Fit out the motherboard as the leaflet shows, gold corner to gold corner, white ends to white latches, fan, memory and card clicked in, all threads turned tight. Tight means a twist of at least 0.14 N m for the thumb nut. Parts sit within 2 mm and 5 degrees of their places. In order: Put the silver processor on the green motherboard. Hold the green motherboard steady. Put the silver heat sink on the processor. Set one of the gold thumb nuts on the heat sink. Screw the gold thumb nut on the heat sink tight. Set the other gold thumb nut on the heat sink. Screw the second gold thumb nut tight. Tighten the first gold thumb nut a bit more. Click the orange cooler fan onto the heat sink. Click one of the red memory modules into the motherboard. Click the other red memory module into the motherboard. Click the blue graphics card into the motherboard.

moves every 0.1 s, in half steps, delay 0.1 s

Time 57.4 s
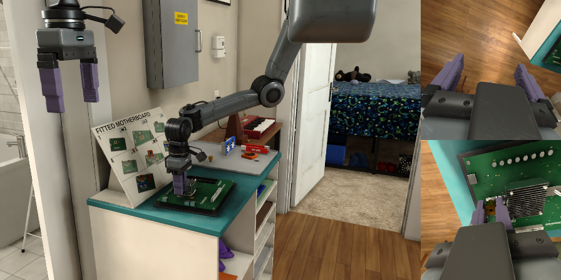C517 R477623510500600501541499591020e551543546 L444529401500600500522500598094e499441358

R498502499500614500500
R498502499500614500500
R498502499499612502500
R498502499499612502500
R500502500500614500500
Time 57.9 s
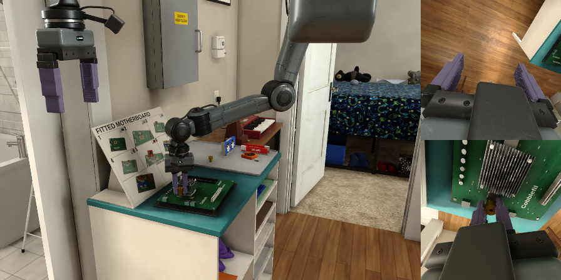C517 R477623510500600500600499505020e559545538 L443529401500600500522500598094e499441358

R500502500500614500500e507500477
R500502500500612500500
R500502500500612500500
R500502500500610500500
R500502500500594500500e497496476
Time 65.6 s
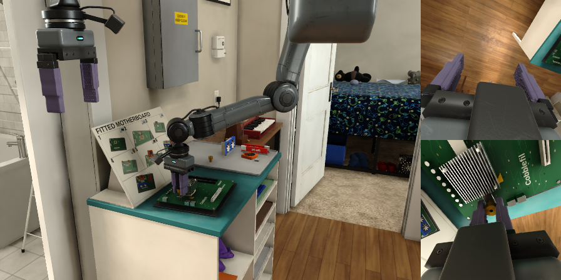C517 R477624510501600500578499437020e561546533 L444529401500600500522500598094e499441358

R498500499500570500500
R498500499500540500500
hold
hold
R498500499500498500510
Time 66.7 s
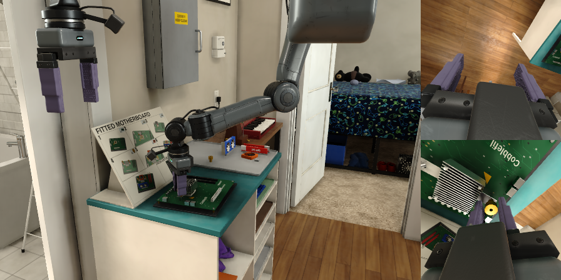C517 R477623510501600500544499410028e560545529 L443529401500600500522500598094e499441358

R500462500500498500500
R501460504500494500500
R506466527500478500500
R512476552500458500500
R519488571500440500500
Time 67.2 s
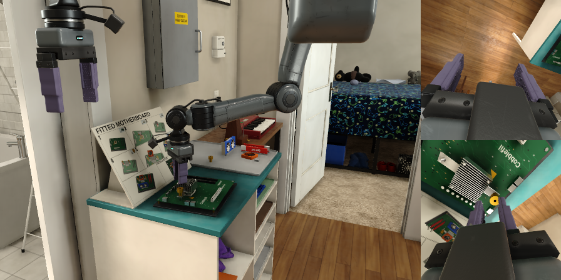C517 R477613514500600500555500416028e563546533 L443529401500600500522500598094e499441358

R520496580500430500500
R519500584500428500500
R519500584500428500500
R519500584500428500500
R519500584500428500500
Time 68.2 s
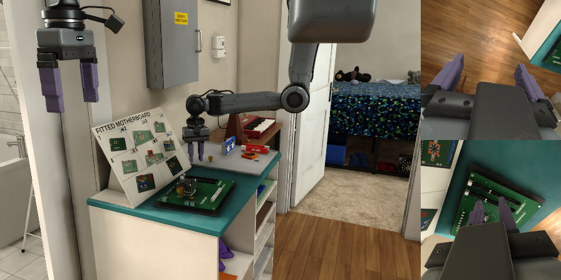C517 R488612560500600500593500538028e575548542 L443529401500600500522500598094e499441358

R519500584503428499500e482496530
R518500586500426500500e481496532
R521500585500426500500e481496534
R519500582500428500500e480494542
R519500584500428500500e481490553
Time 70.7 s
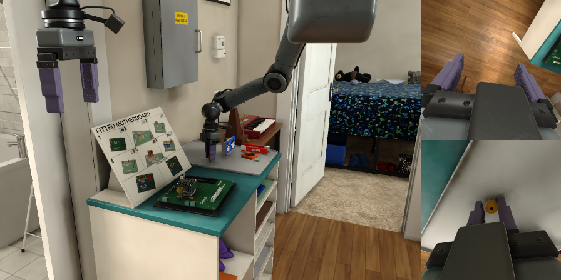C517 R500631617500600500455500589028e566535583 L443529401500600500522500598094e499441358

hold
hold
R499500502500500500495
hold
hold
hold
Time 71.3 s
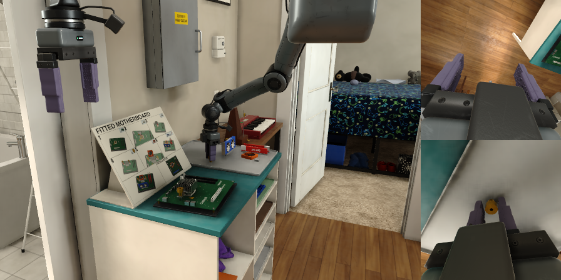C517 R500632617500600500455500589028e566535583 L443529401500600500522500598094e499441358

hold
R500498500500500500495
hold
hold
R501496498
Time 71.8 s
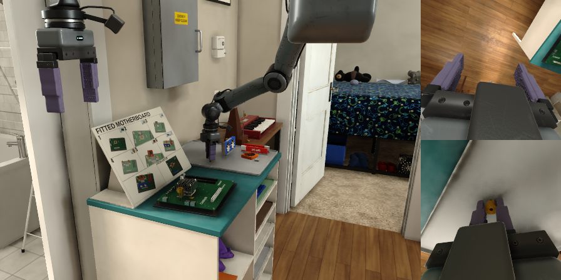C517 R500631617500600500455500589021e566535583 L443529401500600500522500598094e499441358

R499476497500498500495
R498454493500494500500
R496436480500476500500
R493430462500456500500
R492450449501438498500
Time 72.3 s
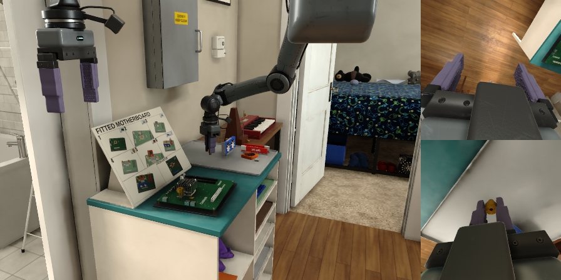C517 R499618612499600500440499580021e570536583 L443529401500600500522500598094e499441358

R488476441499428497500e496502494
R487492437498424499500
R486498434500424500500
R489500437500426500500
R487500437498426499500
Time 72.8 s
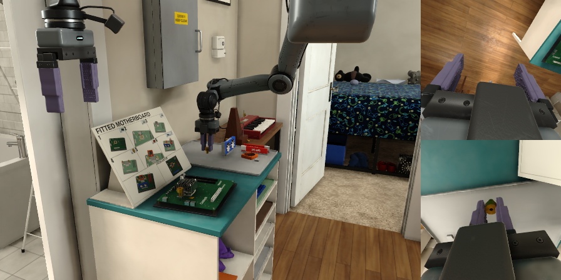C517 R497615597500600501404500528021e570536582 L443529401500600500522500598094e499441358

R487500437500424500500
R487500437500424500500e492500499
R489500437500426500500e489500496
R487500437498426499500e484498499
R487500437498426499500e481498500
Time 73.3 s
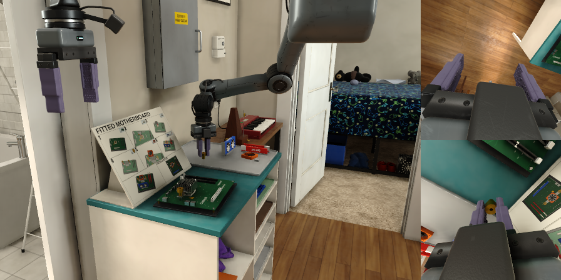C517 R493615578500600500413500450021e567535583 L443529401500600500522500598094e499441358

R487500437500426500500e482498498
R489500437500426500500e478496497
R489500437500424500500e476496496
R486498439500424500500e473498493
R487500437498426499500
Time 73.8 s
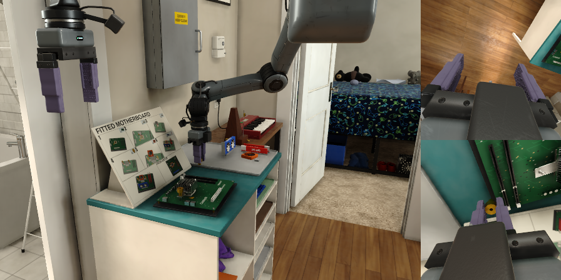C517 R490615560500600501469501405021e560535582 L443529401500600500522500598094e499441358

R487500437498426499500
R487500437500426500500
R487500437500424500500
R488504439500428500500
R491510451498442499500
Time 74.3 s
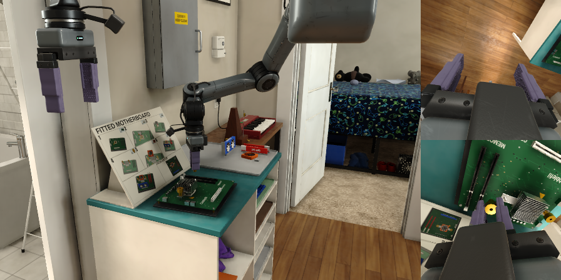C517 R487615544500600500532500405021e552533579 L443529401500600500522500598094e499441358

R494514467498460499500e486502485
R497510484499478502500
hold
hold
hold
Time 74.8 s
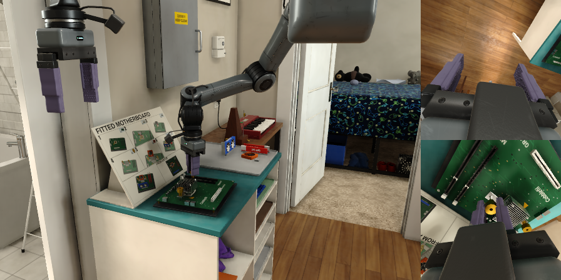C517 R486618538500600500556500417021e549533576 L443529401500600500522500598094e499441358

hold
R501506498
R500510500
R500512500
R500510500
hold
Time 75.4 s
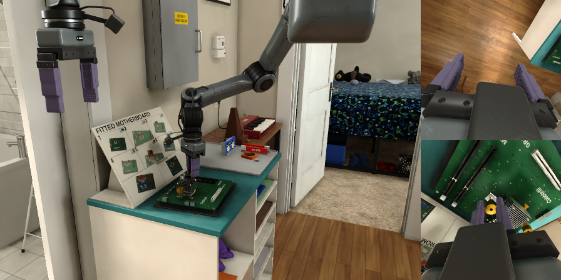C517 R486620538500600500556500417021e549534576 L443529401500600500522500598094e499441358

hold
hold
R500504500
R500508500
R500510500
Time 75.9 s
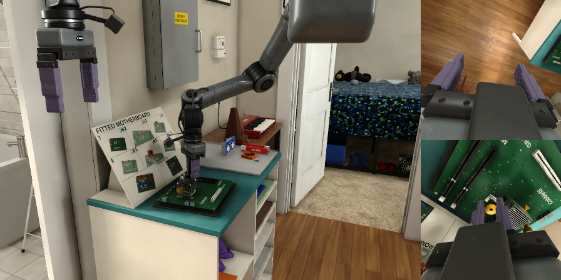C517 R486621538500600500556500417021e549534576 L443529401500600500522500598094e499441358

R500510500501504498500
R500506500500530500500
R500502500500558500500
R499502497500586500500
R499502497500606500500e533528463
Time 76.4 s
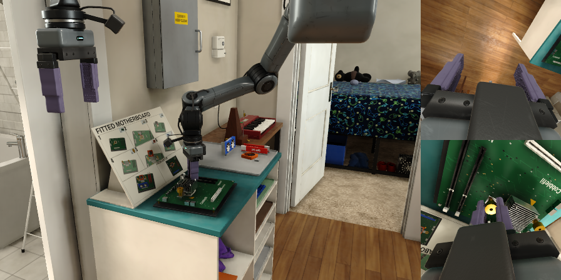C517 R486622538500600500518500402021e551536573 L443529401500600500522500598094e499441358

R499502497500614500500
R501502498500614500505
R501502498498614499500e540528450
R499502497500616500500
R499502497500616500500
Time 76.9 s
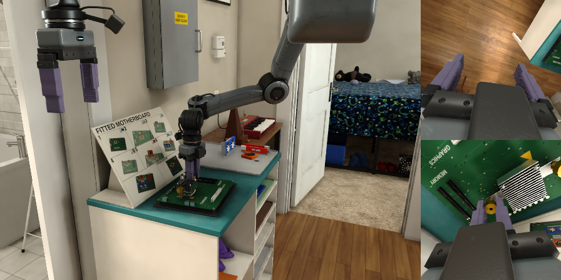C517 R486622538500600501422500438020e561544560 L444529401500600500522500598094e499441358

R499502497497616501500
R499502497497616501500
R497502497500614500500
R497504497500614500500
R497504497497616501500
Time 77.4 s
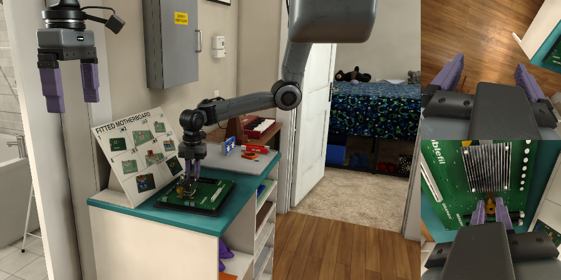C517 R486622538500600501409500540020e570547549 L444529401500600500522500598094e499441358

R496504499497616501500
R496504499499614502500
R496504499499616502500
R496504501499616502500
R496504501499616502500
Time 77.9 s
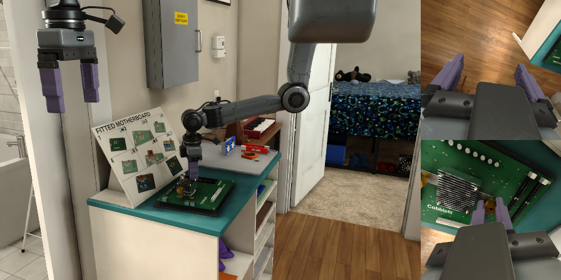C517 R486622538501600501494499600020e574548542 L444529401500600500522500598094e499441358

R496504501499616502500
R496504501499614502500
R495504503499614502500
R497504503499616502500
R497504503501616503500
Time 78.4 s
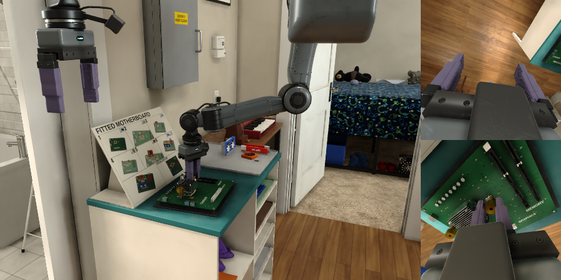C517 R486622538501600500579499561020e573548537 L444529401500600500522500598094e499441358

R497504503501616503500
R499504504499614502500
R499504504499614502500
R499504502500616500500e481492468
R501504503500616500500e494496487
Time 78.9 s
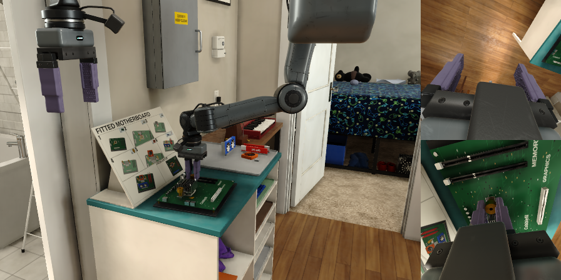C517 R486622538500600500585500448020e567546527 L443529401500600500522500598094e499441358

R501504503500616500500e501500498
R501504503500616500500e502500501
R502504501500612500500e501500498
R502504501500596500500e499500496
R502504501500574500500e501500498
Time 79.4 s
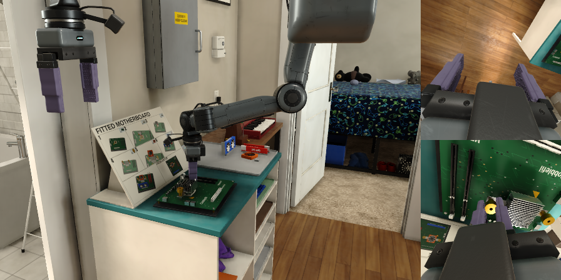C517 R485622538500600500499500400020e567546526 L443529401500600500522500598094e499441358

R502504501500542500500
hold
hold
R503504499500500500510
R503504499500500500508
hold
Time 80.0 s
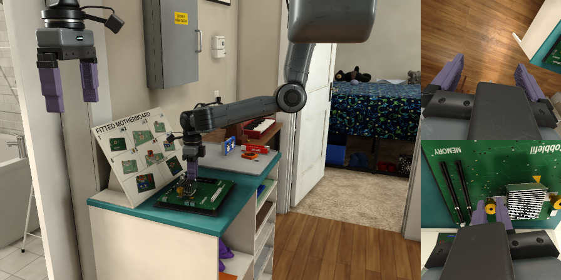C517 R485622538500600500481500402020e567546526 L443529401500600500522500598094e499441358

hold
R497500501500496500500
R497500501500472500500
R497500501500442500500
R501500503500414500500
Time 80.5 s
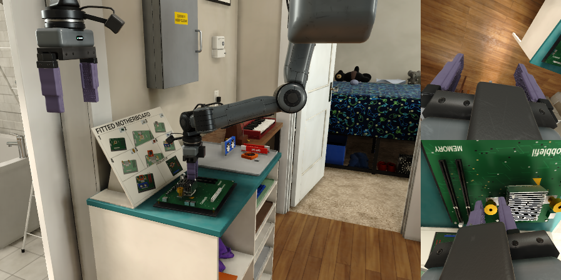C517 R485623538500600500496500400028e568546528 L443529401500600500522500598094e499441358

R500500500500396500500
R500500500500388500500
R500500500500388500500
R500500500499388502500
R500500500497388501500
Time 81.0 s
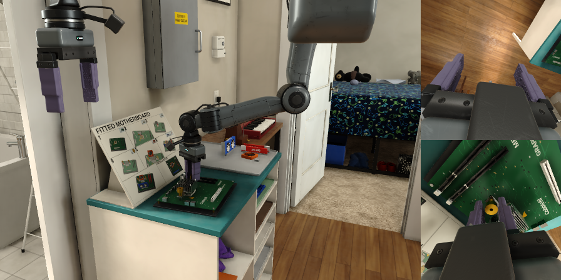C517 R485623538501600501576500435028e572547535 L443529401500600500522500598094e499441358

R500500500498388499500
R500500500500386500500e503500528
R500500500500388500500
R500500500498388499500
R498500499498388499500
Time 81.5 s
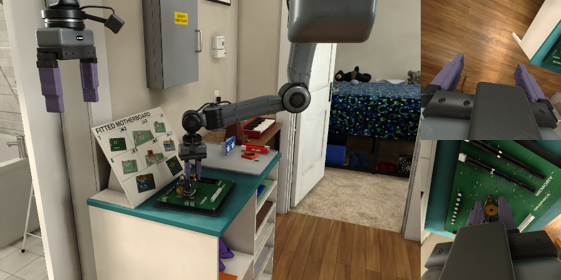C517 R486623538500600501592500538028e574548542 L443529401500600500522500598094e499441358

R498498499500388500500
R499500502500388500500
R500500500498388499500e477494532
R500500500498388499500
R500500500500386500500
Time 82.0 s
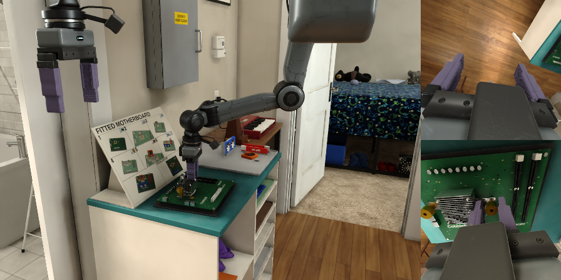C517 R485623538500600500509500600028e570547550 L443529401500600500522500598094e499441358

R501500498500388500500
R500500500501388498500
R500500500501388498500
R500500500498388499500
R500500500498388499500
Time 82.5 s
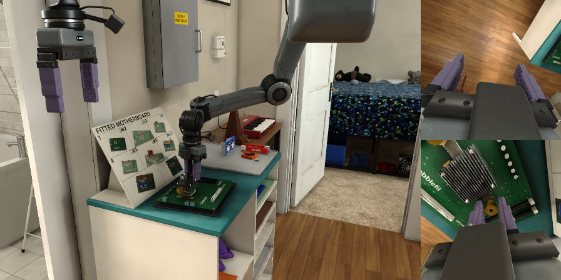C517 R485623538500600501410499544028e558541565 L443529401500600500522500598094e499441358

R499500502500388500500
R500500500500388500500
R501500498500388500500
R500500500500388500500
R500500500500386500500
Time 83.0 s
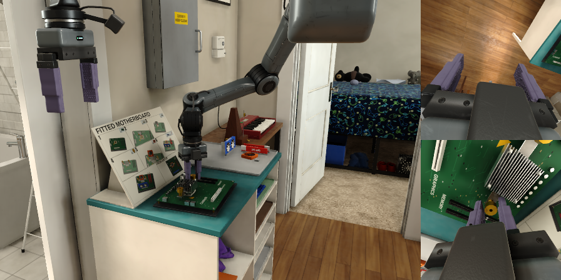C517 R486623538499600500419500441028e548533576 L443529401500600500522500598094e499441358

R500500500500386500500e472476522
R498498499498388499500
R500498500498388499500
R500500500500390500500
R500500500500406500500
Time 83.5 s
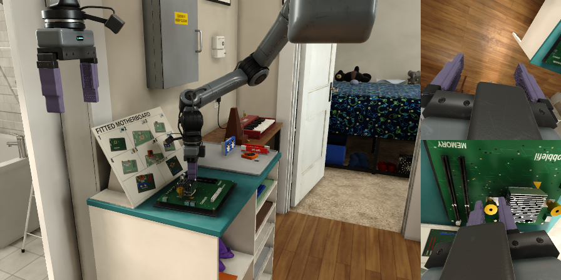C517 R485623538500600500504500400028e541527581 L443529401500600500522500598094e499441358

R500500500500428500500
R500500500500460500500
hold
hold
R500500500500500500495
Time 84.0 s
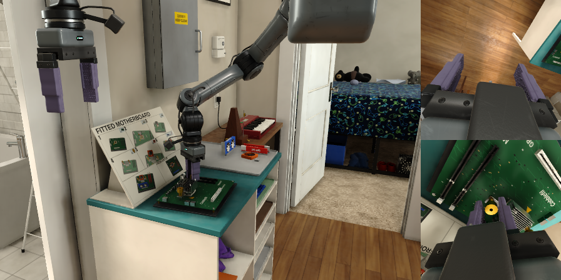C517 R486623538500600500556500417028e537523583 L443529401500600500522500598094e499441358

hold
hold
hold
R500500500500502500495
hold
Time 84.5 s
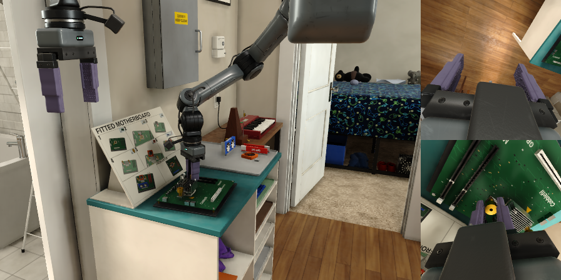C517 R486623538500600500556500417020e537523583 L443529401500600500522500598094e499441358

R500500500500500500495
hold
R500500500500504500500
R500500500500530500500
R500500500500558500500
R500500500500586500500
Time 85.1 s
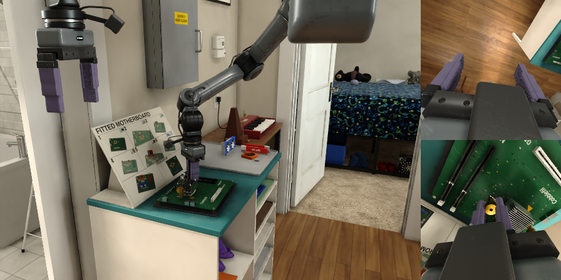C517 R486623538500600500547500412020e538524583 L443529401500600500522500598094e499441358

R500500500500606500500e530530480
R500500500500614500500
R501500498500614500500
R501500498500616500500
R501500498498616499500
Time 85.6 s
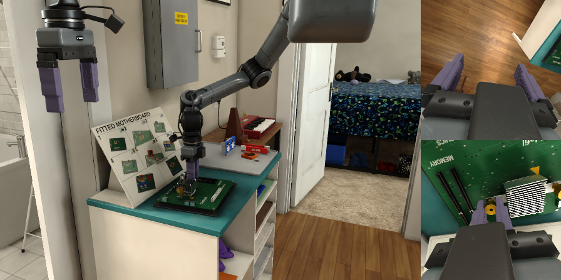C517 R486623538500600500453500411020e545531578 L443529401500600500522500598094e499441358

R501500498498614499500
R499500497500614500500e533532463
R499500497500616500500
R499500497500616500500
R499500497500614500500
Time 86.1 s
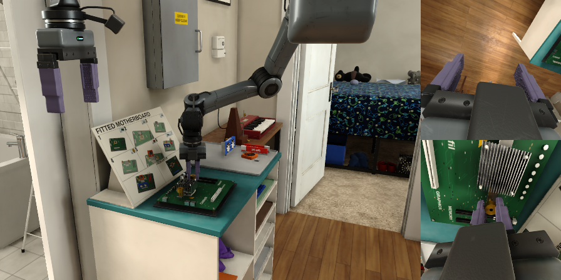C517 R486623538500600500401500513020e556540567 L443529401500600500522500598094e499441358

R499500497498616499500
R499500497500614500500
R498500499500614500500
R498500499499616502500
R498500499499616502500
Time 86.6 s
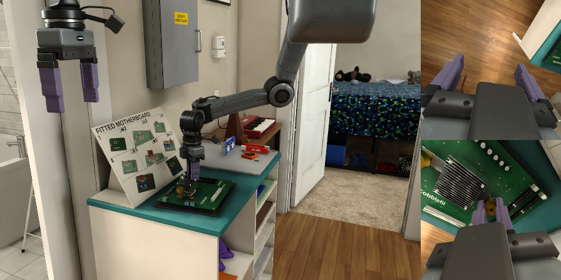C517 R486623538500600500467500595020e566546554 L444529401500600500522500598094e499441358

R498500499500614500500
R498500499498614499500
R498500499497616501500
R497502501499616502500
R497502501500614500500
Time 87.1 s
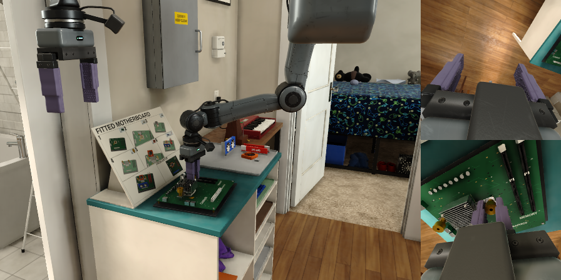C517 R486623538500600500562500579020e572548546 L443529401500600500522500598094e499441358

R497502501500616500500
R497502501500616500500
R497502501500616500500
R497502501500614500500
R499502502500614500500
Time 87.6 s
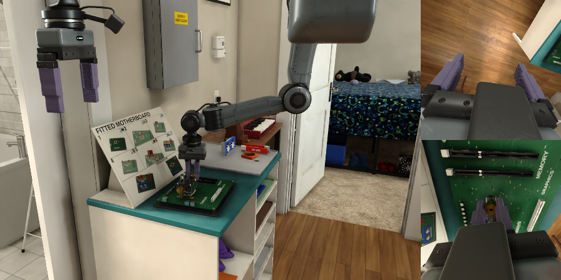C517 R486623538501600500595499469020e573548537 L443529401500600500522500598094e499441358

R499502502500616500500
R499502502500616500500e486496472
R499502502500614500500
R499502502500612500500
R500502500500596500500
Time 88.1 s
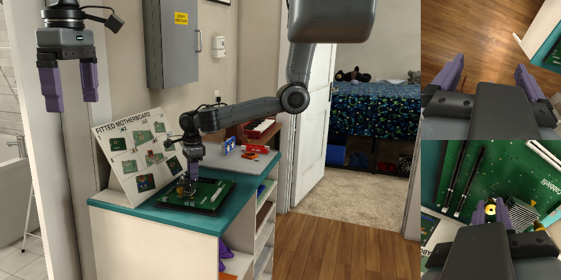C517 R486623538500600500516500401020e568547529 L443529401500600500522500598094e499441358

R500502500500572500500e485494476
R500502500500540500500
R500502500500514500500
hold
hold
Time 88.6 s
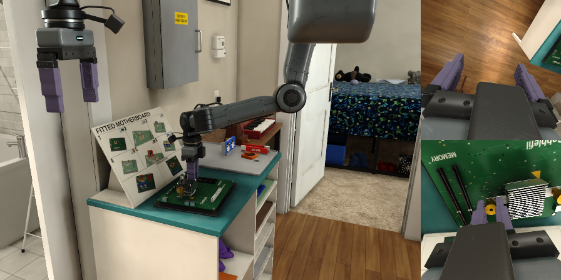C517 R486623538500600500470500405020e566546526 L443529401500600500522500598094e499441358

R500502500500498500510
R500502500500498500508
hold
hold
hold
hold
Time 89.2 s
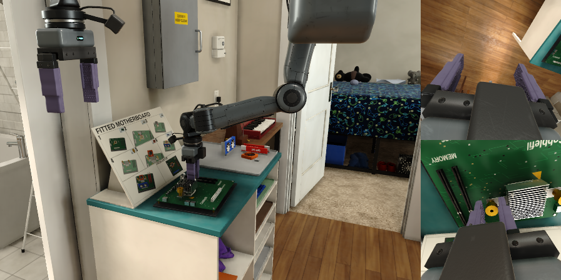C517 R486623538501600500470500405028e566546526 L443529401500600500522500598094e499441358

R498498499500484500500
R500498500500456500500
R499500502502426501500
R499500502499402502500
R500500500500392500500
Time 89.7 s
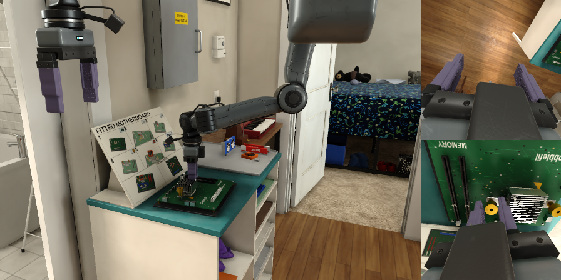C517 R485623538500600500502500400028e568547529 L443529401500600500522500598094e499441358

R500500500500388500500
R500500500498386499500
R500500500497388501500
R500500500499388502500e512502529
R500500500500388500500
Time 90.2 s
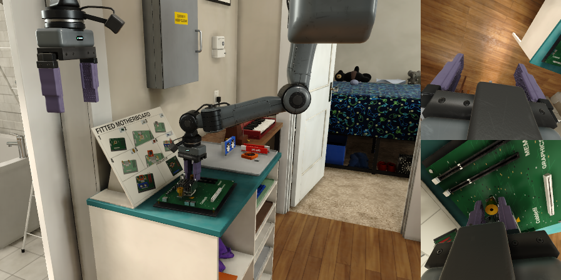C517 R485623538500600500589500454028e573548537 L443529401500600500522500598094e499441358

R499500502498388499500
R498500499498388499500
R500500500500388500500
R500500500500388500500
R500500500498388499500
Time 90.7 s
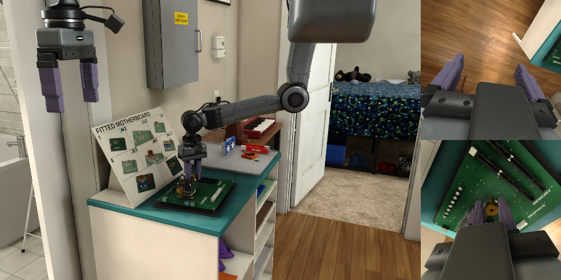C517 R486623538500600501575499566028e572548546 L443529401500600500522500598094e499441358

R501500498498386499500e477494530
R500500500500386500500
R499500502500388500500
R500500500498388499500
R499500497498388499500
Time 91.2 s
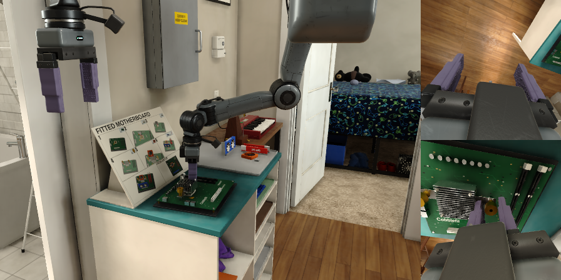C517 R486623538499600500476499597028e565545556 L443529401500600500522500598094e499441358

R498500499500388500500
R500500500501388498500
R500500500501388498500
R500500500498388499500
R502500501498386499500
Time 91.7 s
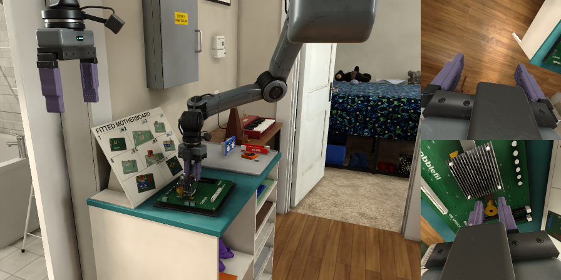C517 R485623538500600500406500534028e557540566 L443529401500600500522500598094e499441358

R500500500500388500500
R498500499500388500500
R500500500500388500500
R500498500500388500500
R500498500500388500500
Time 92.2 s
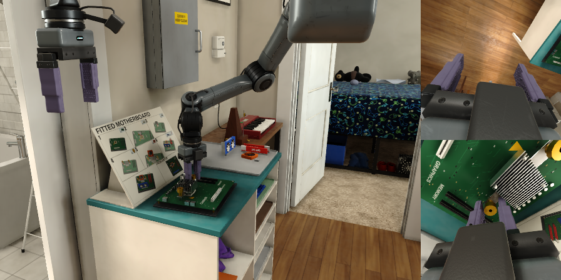C517 R486623538500600500434500425028e545531578 L443529401500600500522500598094e499441358

R500500500498386499500
R500500500498386499500e476476515
R500500500500398500500
R500500500500416500500
R500500500500444500500
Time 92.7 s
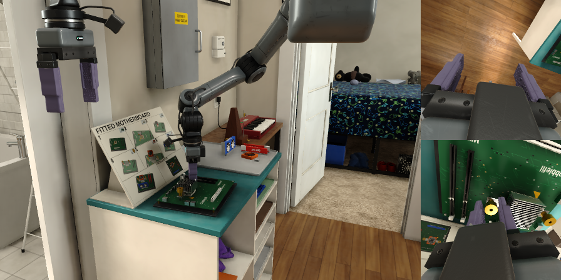C517 R486623538500600500523500403028e539525582 L443529401500600500522500598094e499441358

R500498500500476500500
R501500498500494500500
hold
hold
R500500500500502500495
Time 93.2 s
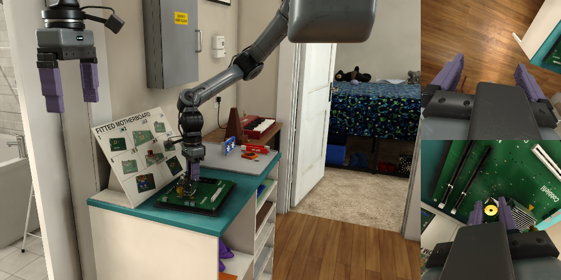C517 R486623538500600500547500412028e537523582 L443529401500600500522500598094e499441358

hold
hold
hold
R500500500500500500495
hold
